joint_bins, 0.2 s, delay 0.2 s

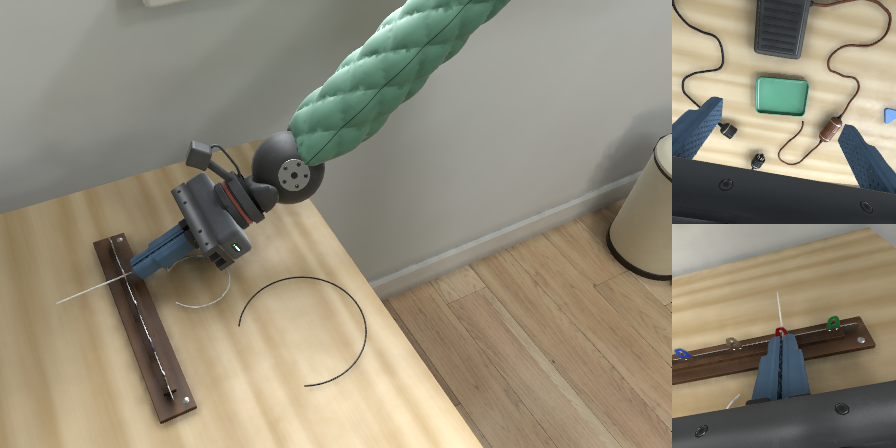R joints -41 103 10 98 133 11 146, 802 -703 810, 91 8 -40, 9 -100 0, 1. L joints 99 16 -86 82 97 -97 66, 836 -86 1030, 0 0 -100, 0 -100 0, 110. Torso joints 545. Camera 816 -197 1416, -31 -59 -74, -91 40 7

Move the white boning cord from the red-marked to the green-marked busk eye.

141 126 116 132 131 128 123 0 128 128 128 128 128 128 128 255 128
